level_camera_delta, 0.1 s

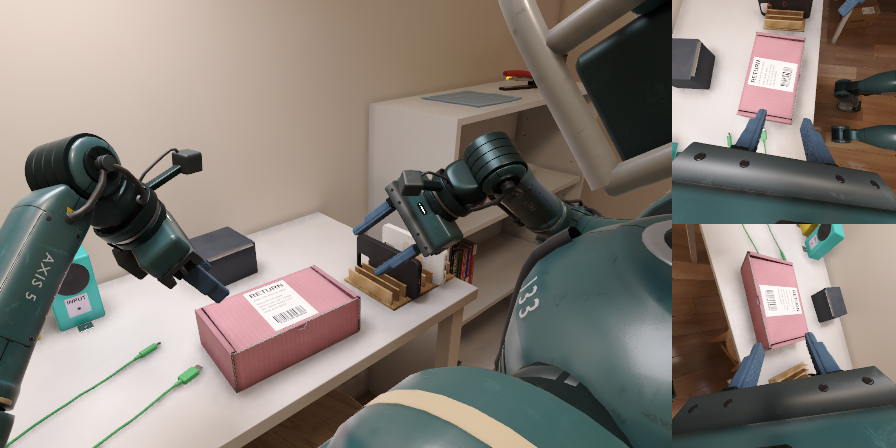R 48 307 584, -70 68 24, -43 -66 62, 58. L -168 295 485, 36 83 43, 57 17 -80, 48. Base. Camera 485, -1 42 91, 100 2 0

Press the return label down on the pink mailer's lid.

done
